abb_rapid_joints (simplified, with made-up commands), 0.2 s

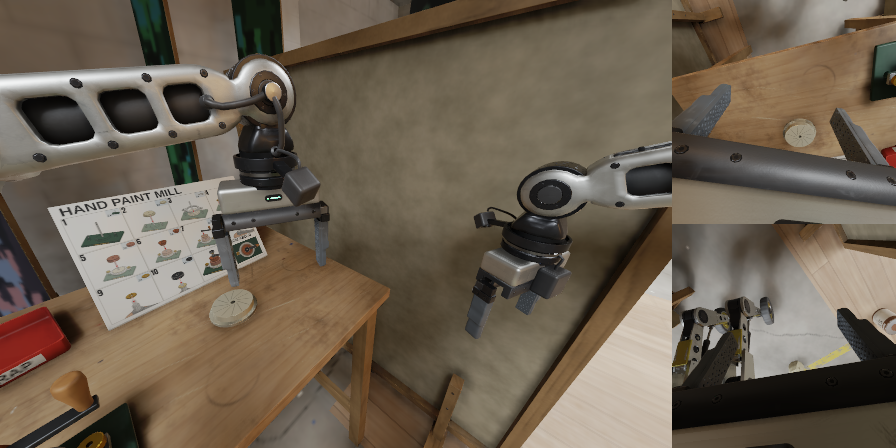R joints 17 130 -22 131 121 -67 20, 270 -379 155, 0 0 -100, 0 -100 0, 110. L joints 114 2 -86 77 -67 99 -102, 399 -61 254, 0 0 -100, 0 100 0, 110. Torso joints 372. Base. Head -22 25. Camera 125 -35 439, 84 -34 -42, -38 -93 0
T_ROB_R: MoveAbsJ [17.2,130.0,-21.9,130.5,120.7,-66.7,20.1], v10, fine, tool0;
T_ROB_R: g_MoveTo 110.0;
T_ROB_L: MoveAbsJ [114.1,1.9,-86.4,77.2,-67.2,99.1,-102.1], v10, fine, tool0;
T_ROB_L: g_MoveTo 110.0;
Set_torso [372.4];
Set_base [0.0,0.0,0.0];
Set_head [-22.1,24.7];

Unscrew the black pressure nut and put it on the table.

T_ROB_R: MoveAbsJ [17.4,130.0,-22.1,130.5,120.6,-66.6,20.0], v200, fine, tool0;
T_ROB_L: MoveAbsJ [114.2,1.8,-86.4,77.1,-67.2,99.1,-102.0], v200, fine, tool0;
Set_base [0.0,0.0,4.8];
